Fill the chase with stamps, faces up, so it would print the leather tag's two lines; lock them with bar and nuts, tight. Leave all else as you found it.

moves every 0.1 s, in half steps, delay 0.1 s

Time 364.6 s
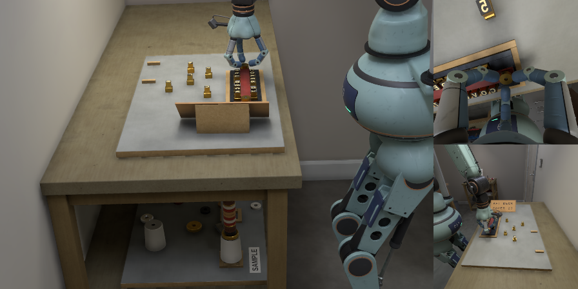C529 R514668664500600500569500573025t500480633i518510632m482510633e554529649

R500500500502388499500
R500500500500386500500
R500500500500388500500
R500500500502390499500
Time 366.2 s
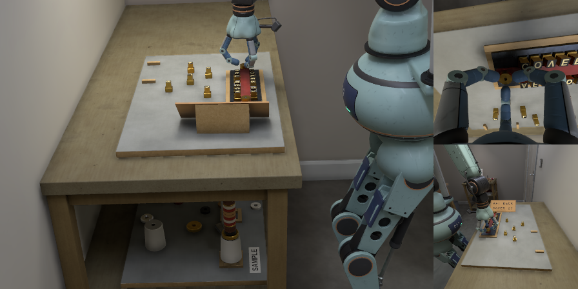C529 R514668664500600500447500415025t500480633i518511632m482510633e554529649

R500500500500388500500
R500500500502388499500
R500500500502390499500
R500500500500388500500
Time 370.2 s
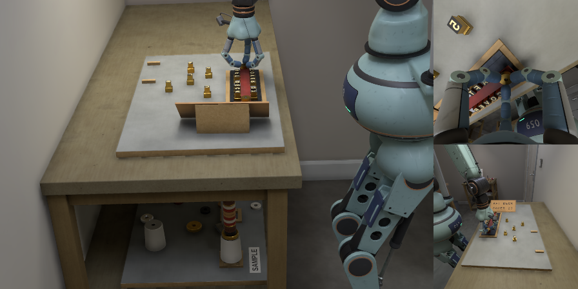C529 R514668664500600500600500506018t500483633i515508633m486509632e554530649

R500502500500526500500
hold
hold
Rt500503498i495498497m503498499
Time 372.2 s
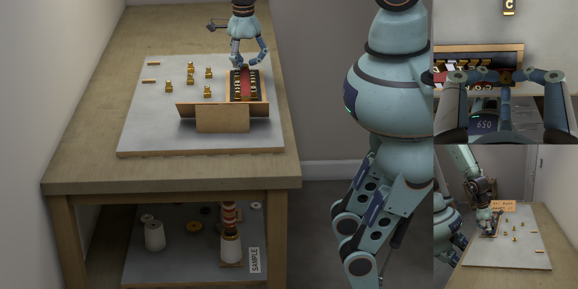C529 R514668664500600500534500594025t500479632i518510633m482510633e554529649

R500500500502380499500
R500500500500380500500
R500500500500378500500
R500500500500378500500
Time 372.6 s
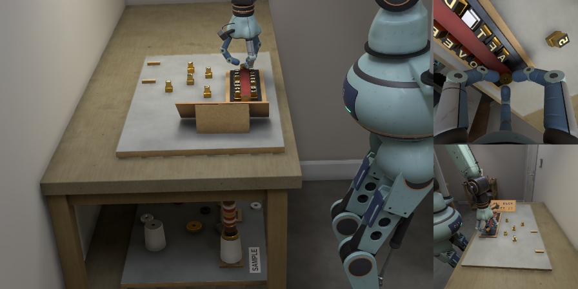C529 R514668664500600500447500585025t500479632i518510633m482510633e554529649

R500500500502380499500
R500500500503380500500
R500500500500380500500
R500500500500380500500
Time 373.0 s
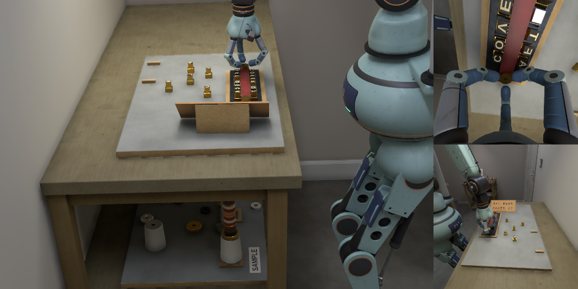C529 R514668664500600500401500512025t500479632i518510633m482510633e554529649

R500500500502378499500
R500500500502380499500
R500500500502382499500
R500500500501380502500
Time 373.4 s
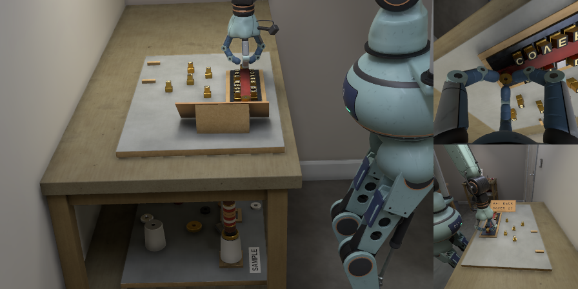C529 R514668664500600500429500430025t500479632i518510633m482510633e554529649

R500500500501378502500
R500500500502380499500
R500500500502380499500
R500500500502380499500
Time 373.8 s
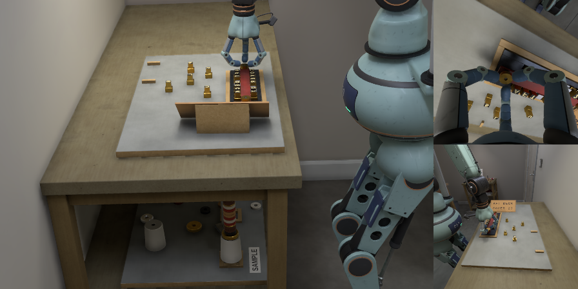C529 R514668664500600500511500401025t500479632i518510633m482510633e554529649

R500500500502380499500
R500500500500386500500
R500504500500428500500
R500506500t500505500i496498500m504498500
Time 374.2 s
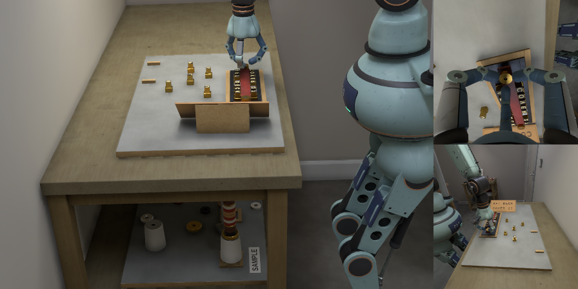C529 R514668665500600500581500441025t500479632i518510633m482510633e554529649

R500504500501496502500
Rt500505500i496498500m504498500
Rt500504500i495498500m504497500
Rt500501499i498499498m502499498
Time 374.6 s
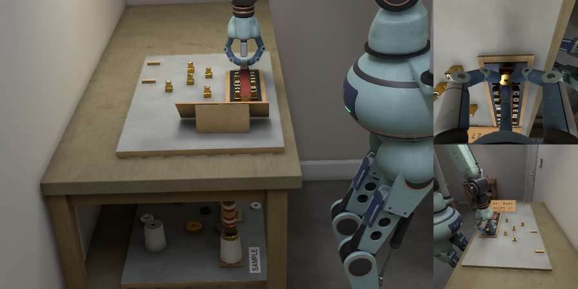C529 R514668665500600500584500445018t500483633i515509633m485509633e554530649

Rt500502497i495497496m505497496
R500502500499508498500
R500502500499550498500
R500500500498596501500t500504498
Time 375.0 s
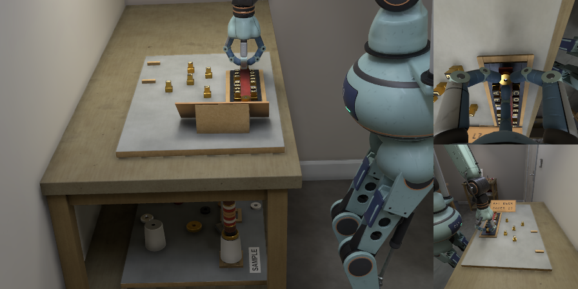C529 R514668664500600500579500439018t500483632i515508632m485508632e553530649

R500500500498616501500
R500500500500620500500
R500500500500620500500
R500500500498620501500
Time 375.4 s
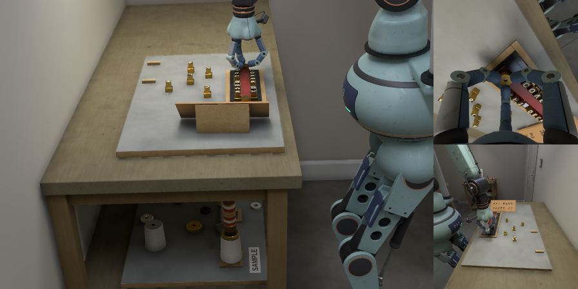C529 R514668664500600500507500400018t500483632i515508632m485508632e554530649

R500500500498620501500
R500500500498620501500
R500500500497620500500
R500500500497620500500
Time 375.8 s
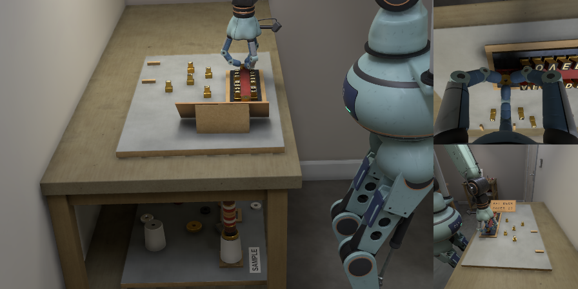C529 R514668664500600500426500433018t500483632i515508632m485509633e554530649

R500500500500620500500
R500500500500622500500
R500500500498622501500
R500500500498620501500
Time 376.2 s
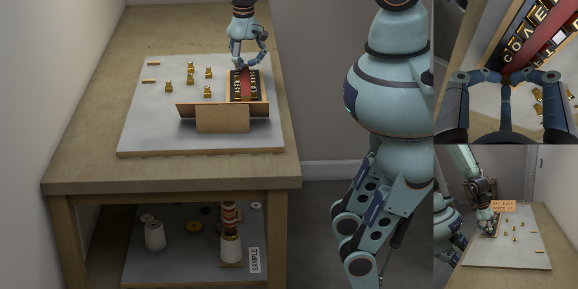C529 R514668664500600500400500505018t500483632i515508632m485509633e553530649

R500500500498618501500
R500500500498622501500
R500502500498622501500
R500502500498620501500
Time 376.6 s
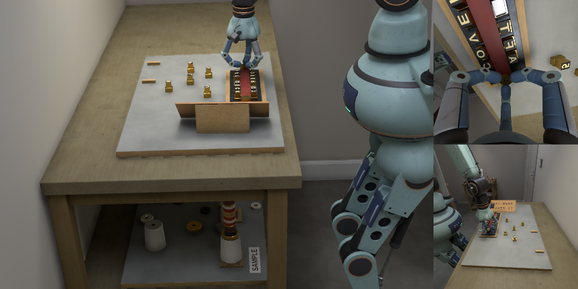C529 R514668664500600500452500588018t500483632i515508632m486509632e554530649

R500500500497620500500
R500500500499620498500
R500502500500620500500
R500502500500620500500
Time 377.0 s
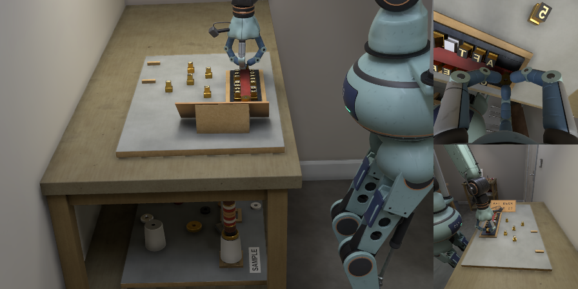C529 R514668664500600500527500596018t500483632i515508632m486509632e553530649

R500500500498620501500
R500502500498620501500m505496497
R500502500500620500500
R500502500500612500500
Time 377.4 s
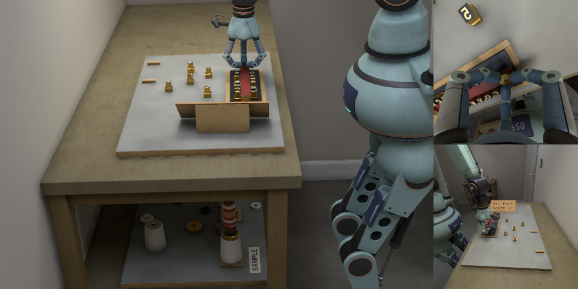C529 R514669664500600500596500528018t500483632i515508632m486508632e553530649

R500502500500570500500
hold
R500500500500504500500
hold
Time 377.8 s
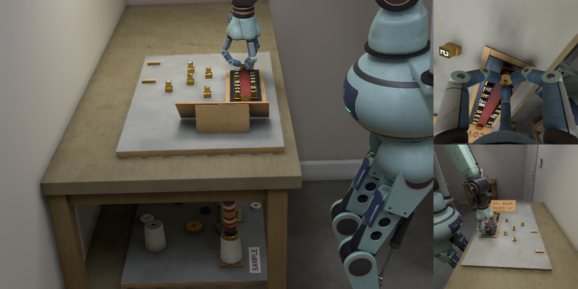C529 R514669664500600500599500485018t500483632i515508632m486508632e553530649

Rt500503498i496498498m503497497
Rt500501499i499499499m501499499
Rt500499500i501501500m499501500
Rt500497500i503502500m497502500
hold
Ri502501500
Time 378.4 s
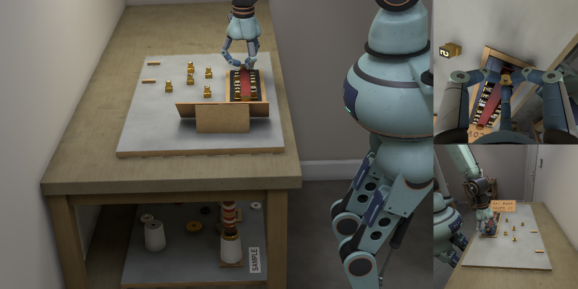C529 R514669664500600500599500485021t500481632i516509632m484509632e553530649

Rt500499500
R500496500
R500492500500492500500
R500494500500450500500
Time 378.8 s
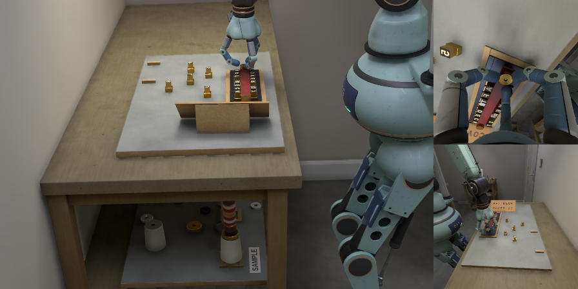C529 R514668665500600500599500486024t500480632i518510632m483510632e554530649

R500498500500406500500
R500500500502386499500
R500500500502380499500
R500500500500380500500
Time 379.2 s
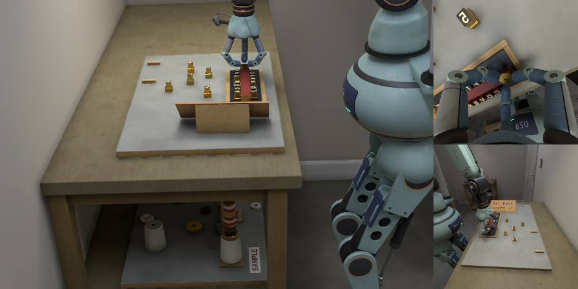C529 R514667665500600500585500552024t500480632i518510632m482510632e554529649

R500500500500380500500
R500500500502380499500
R500500500502380499500
R500500500500380500500
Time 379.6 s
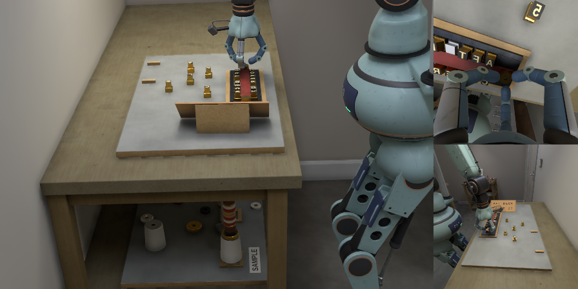C529 R514667664500600500501500600024t500480632i518510632m482510632e554529649

R500500500500380500500
R500500500502380499500
R500500500502380499500
R500500500500382500500
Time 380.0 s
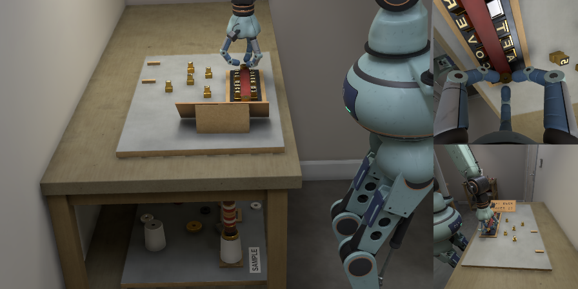C529 R514667664500600500422500562024t500480632i518510632m482510632e554529649

R500500500500382500500
R500500500500380500500
R500500500502380499500
R500500500503378500500
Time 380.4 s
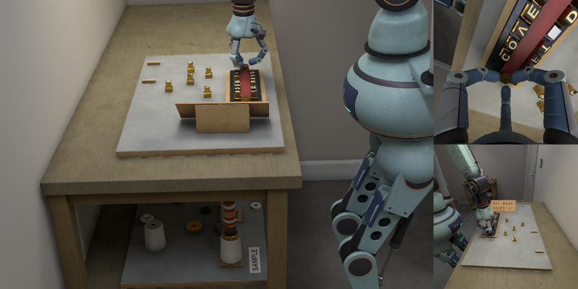C529 R514667665500600500402500478024t500480632i518510632m482510632e554529649

R500500500501380502500
R500500500502380499500
R500500500502382499500
R500502500502380499500
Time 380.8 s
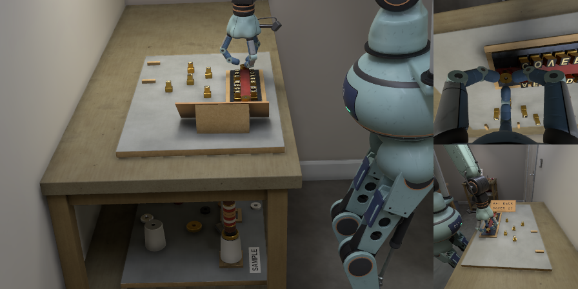C529 R514667664500600500457500410024t500480632i518510632m482510632e554529649

R500500500502380499500
R500500500500380500500
R500500500500380500500
R500500500503380500500
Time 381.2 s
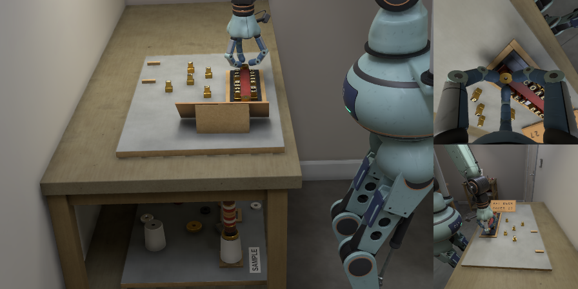C529 R514667665500600500543500410024t500480632i518510632m482510632e554529649

R500500500503388500500
R502504499500432500500
R500508500500474500500t500505500i496498500m504497500
R500506500500496500500
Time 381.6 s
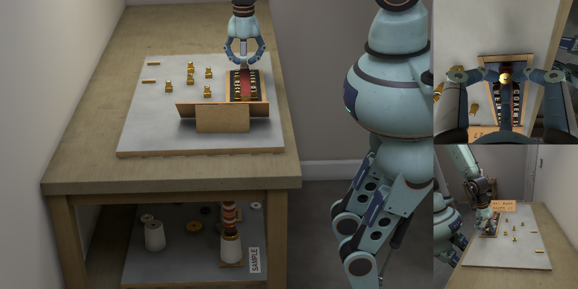C529 R514668664500600500583500445023t500481633i517510632m483510632e554530649

Rt500505500
Rt500499500i496498500m504498500
Rt500500499i499500499m502499499
Rt500503498i496498498m504498497
R500502500500508500500t500505497i495498496m506497495
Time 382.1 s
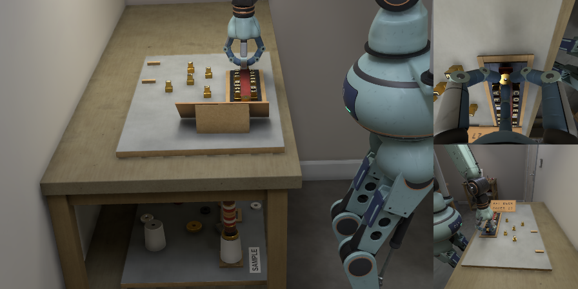C529 R514668664500600500583500445018t500482633i515508633m485508633e554530649

R500500500500550500500t500504498i495498497m505498497
R500500500500594500500t500503499i496498498
R500500500498616501500t500503498
R500500500498620501500i495498497
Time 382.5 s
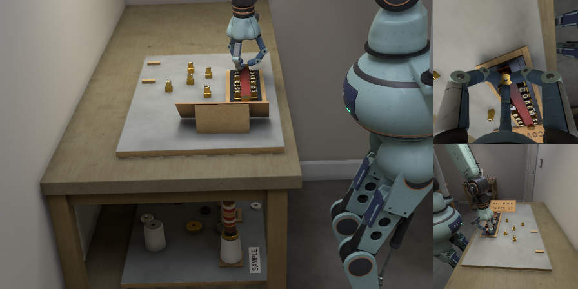C529 R514668664500600500540500408018t500483633i515508633m485508633e554530649

R500502500497622500500t500504498
R500502500497622500500m506497496
R500500500500622500500i495497497
R500500500500620500500
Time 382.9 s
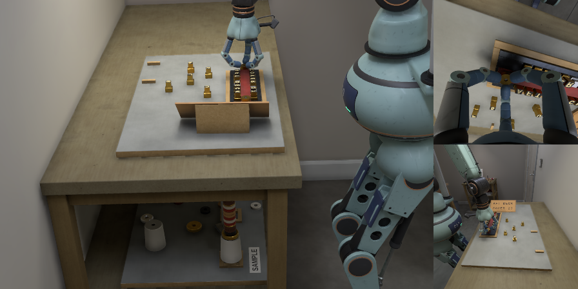C529 R514668665500600500452500412018t500483632i515508633m485508633e553530649

R500502500498620501500
R500502500498620501500
R500500500498622501500
R500500500498620501500
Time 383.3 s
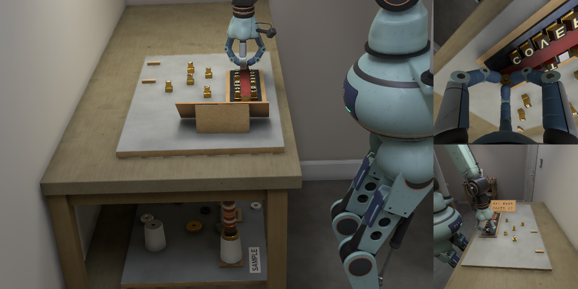C529 R514669665500600500404500472018t500483632i515508633m485508633e553530649

R500502500498620501500
R500502500498620501500
R500502500498620501500
R500502500498620501500
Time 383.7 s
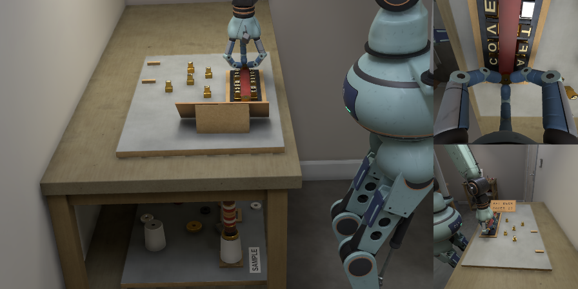C529 R514669665500600500425500566018t500483632i515508633m485508633e553530649

R500502500497620500500
R500502500497620500500
R500502500500620500500
R500502500500620500500
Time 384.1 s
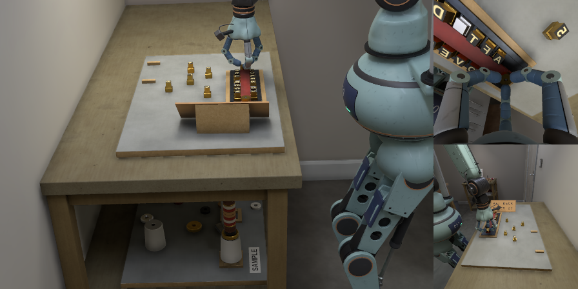C529 R514669664500600500494500600018t500483632i515508633m485508633e553530650

R500502500498620501500
R500502500498620501500
R500502500500620500500
R500502500500618500500
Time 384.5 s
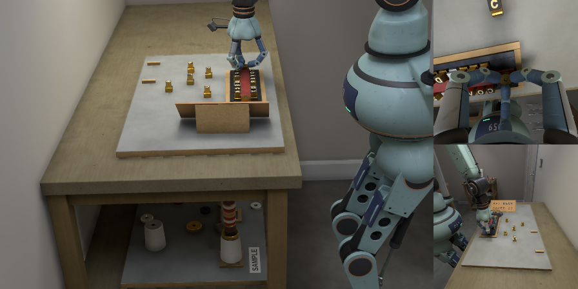C529 R514669664500600500582500558018t500483633i515508633m485508633e553530649

R500502500498620501500
R500502500498614501500
R500502500499572498500
hold
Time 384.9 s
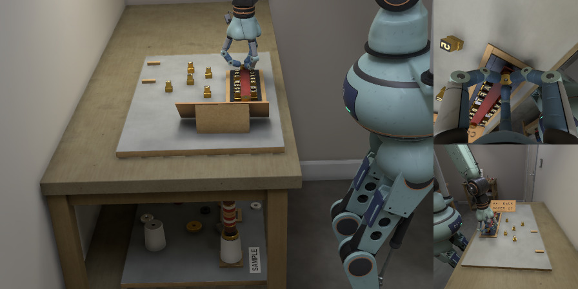C529 R514669664500600500599500487018t500483633i515508633m485508633e553530649

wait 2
Rt500502499i497499498m503498498
Rt500501500i499500500m501500500
Rt500498500i502501500m498501500
Rt500496500i503502500m497502500
hold
Rt500498500
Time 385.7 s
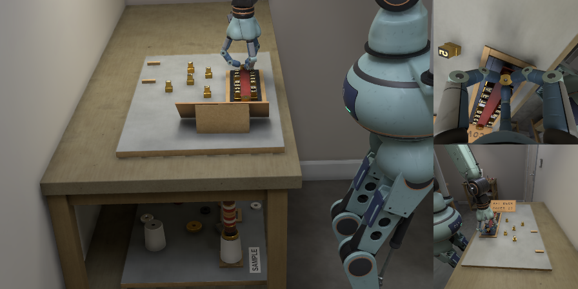C529 R514669664500600500599500485023t500480633i517509632m484509632e553530649

hold
Rm498501500
R500496500
R500492500
R500492500501474502500
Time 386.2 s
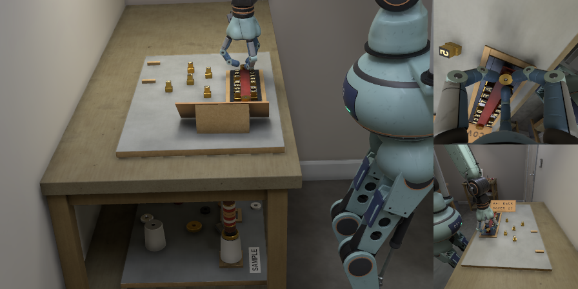C529 R514668664500600500599500486025t500479633i518510633m482510632e554530649

R500496500501426502500m501500500
R500500500502392499500m501500500
R500500500502382499500
R500500500500382500500
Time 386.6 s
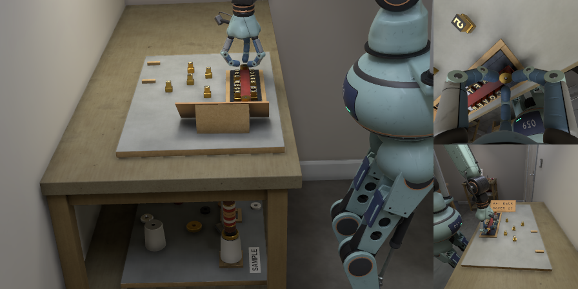C529 R514667664500600500585500552025t500479633i518510633m482510632e554529649

R501500502500378500500
R501500502502378499500
R500500500502382499500
R499500498502380499500
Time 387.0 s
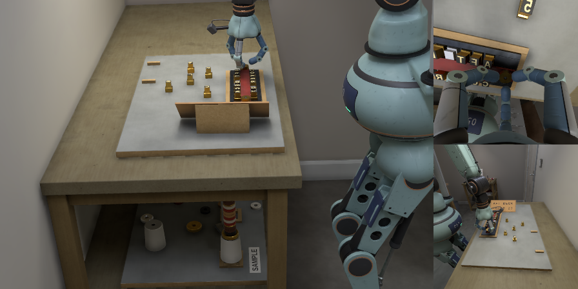C529 R514667665500600500512500599025t500479633i518510633m482510632e554529649

R500500500500380500500
R500500500500380500500
R500500500502380499500
R500500500502380499500
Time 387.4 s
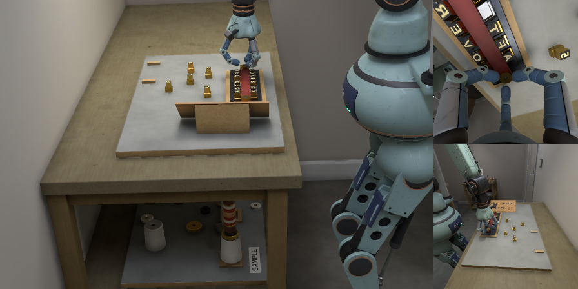C529 R514667664500600500430500571025t500479633i518510633m482510632e554529649

R500500500500380500500
R500500500500382500500
R500500500502382499500
R500500500502380499500
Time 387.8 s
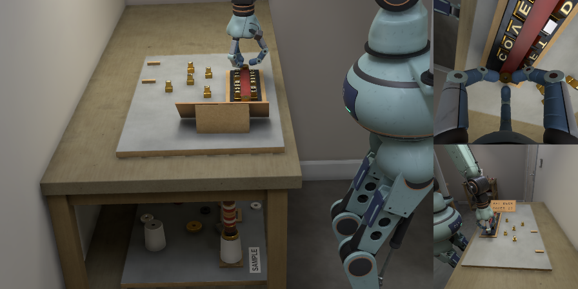C529 R514667664500600500401500489025t500479633i518510633m482510632e554529649

R500500500500380500500
R500500500501380502500
R500500500503380500500
R500500500502380499500
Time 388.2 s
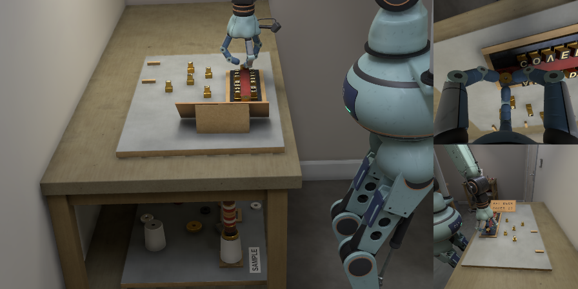C529 R514667665500600500447500415025t500479633i518510633m482510632e554529649

R500502500502382499500
R500502500502380499500
R500500500502380499500
R500498500500380500500
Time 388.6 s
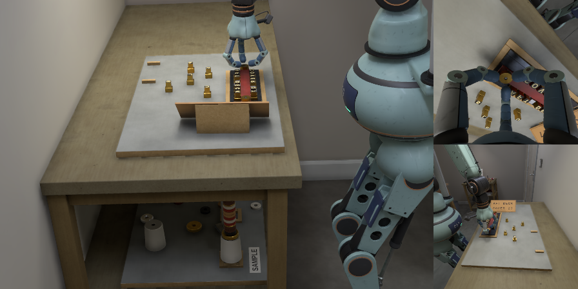C529 R514668664500600500522500403025t500479633i518510633m482510632e554529649

R500500500500380500500
R500504500500406500500
R500508500500454500500
R500508500t500505500i495498500m504497500
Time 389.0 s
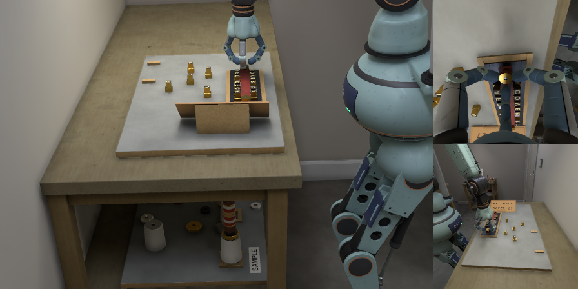C529 R514668664500600500583500445025t500479633i518510633m482510632e553530649

hold
Rm504497500
Ri500500499m504498500
R500500500t500501499i497498498m503499498
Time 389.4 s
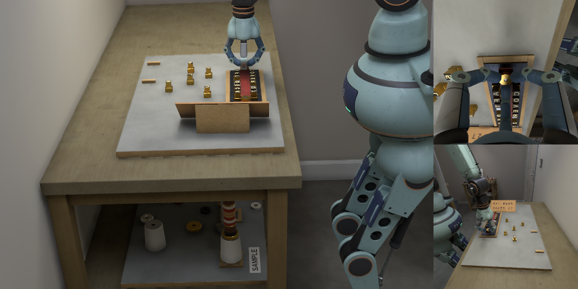C529 R514669664500600500583500445018t500483633i515509633m485508633e553530650

Rt500503497i495497496m505498496
R500500500500526500500t500502498i495497498m504498497
R500500500500574500500i496498498
R500500500500608500500
R500500500498620501500
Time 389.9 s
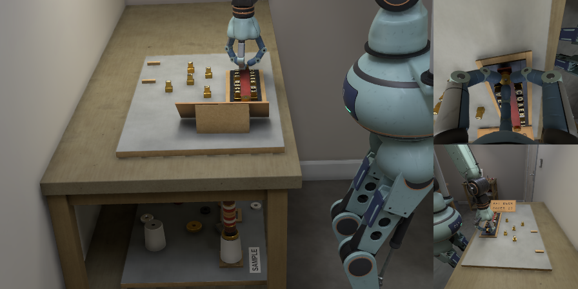C529 R514669664500600500567500426018t500483632i515508632m486509633e553530649

R500500500498620501500i495498497m504497496
R500500500500620500500t500503498m505496496
R500500500500622500500i494498497
R500500500498622501500
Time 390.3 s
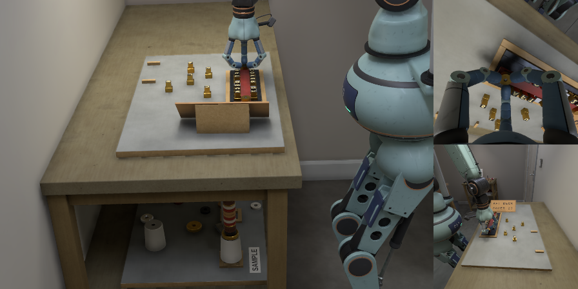C529 R514669664500600500474500404018t500483632i515508632m485509633e553530649

R500500500498622501500
R500500500498620501500
R500500500498620501500
R501500502497620500500
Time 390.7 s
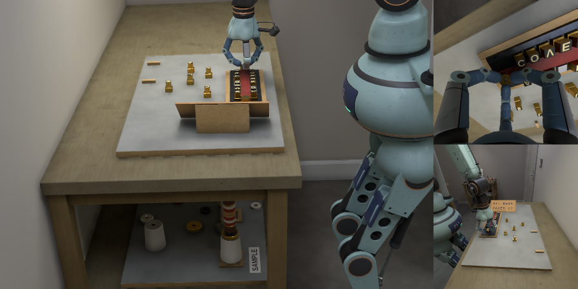C529 R514669664500600500408500461018t500483632i515508632m485508633e553530649

R501500502497620500500
R500500500498622501500
R500500500500620500500
R500500500500620500500
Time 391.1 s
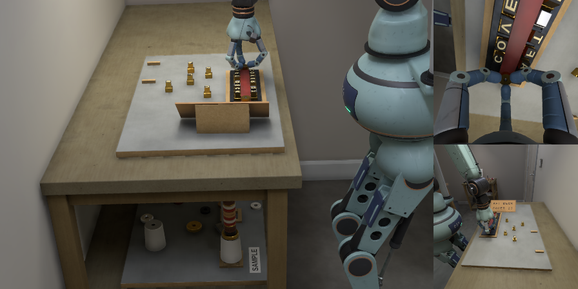C529 R514669664500600500412500548018t500483632i515508633m485509633e553530649

R500500500498622501500
R500500500498622501500
R500500500498620501500
R500500500498620501500
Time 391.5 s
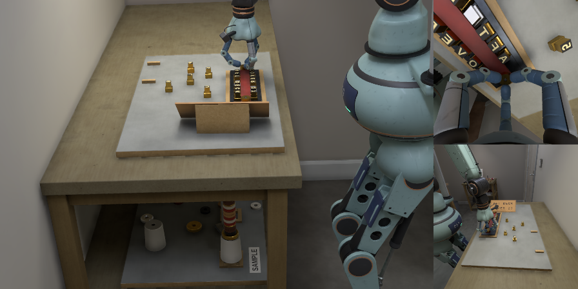C529 R514669665500600500483500599018t500483632i515508633m485509633e553530650

R500500500498622501500
R500500500500620500500
R500500500500618500500
R500500500498620501500
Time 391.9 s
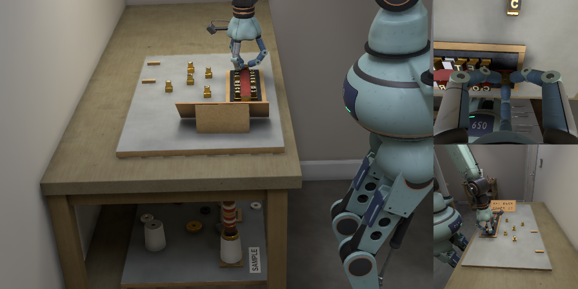C529 R514669665500600500558500582018t500483632i515508633m485508633e553530649

R500498500498622501500
R500498500498620501500
R499500498500594500500
R499500498500546500500
